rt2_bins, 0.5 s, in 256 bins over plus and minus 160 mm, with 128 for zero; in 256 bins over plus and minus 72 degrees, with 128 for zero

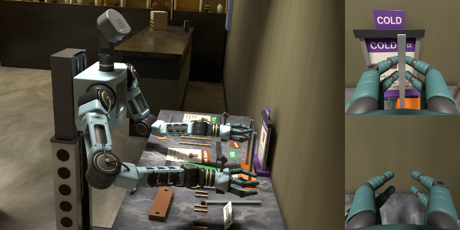R 649 -325 162, 100 -2 -3, -2 -100 1, 33, tips 18 -25 130, 19 25 131, -19 25 131, -19 -25 131. L 677 95 177, 100 -3 1, -3 -100 -1, 6, tips 19 10 129, 19 -12 130, -19 -12 131, -19 10 130. Base. Camera 445 -1426 782, -7 94 -34, 99 10 5

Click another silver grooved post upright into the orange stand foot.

0 128 128 128 128 128 128 179 128 128 128 128 128 128 128 128 128 128 128 128 128 128 128 128 128 128 191 128 160 142 128 86 151 128 85 152 128 170 151 128 128 128
